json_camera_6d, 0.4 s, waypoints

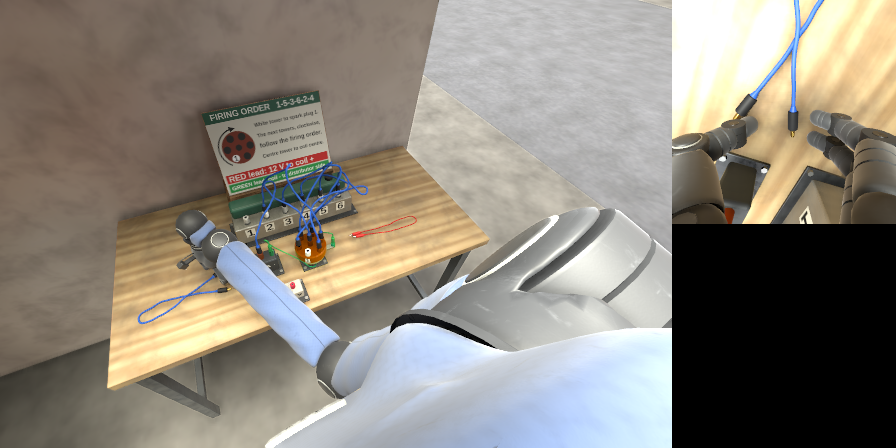R -393 158 989, -7 60 80, -70 -60 39, 65, tips 0 -45 173, 15 42 174, -15 42 173. Base. Head -38 50. Camera 900, 0 -64 -77
{"arm": {"position": [-0.393, 0.158, 0.989], "rotation": [-0.711, 0.533, -0.458, -0.700, -0.601, 0.386], "gripper": 0.065, "thumb": [0.000, -0.045, 0.173], "index": [0.015, 0.042, 0.174], "middle": [-0.015, 0.042, 0.173]}, "base": [0.000, 0.000, 0.000], "head": [-0.669, 0.869]}

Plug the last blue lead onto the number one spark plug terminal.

{"arm": {"position": [-0.406, 0.159, 1.000], "rotation": [-0.679, 0.558, -0.477, -0.734, -0.528, 0.426], "gripper": 0.035, "thumb": [0.000, -0.032, 0.158], "index": [0.015, 0.026, 0.160], "middle": [-0.015, 0.026, 0.160]}, "base": [0.000, 0.000, 0.000], "head": [-0.669, 0.869]}
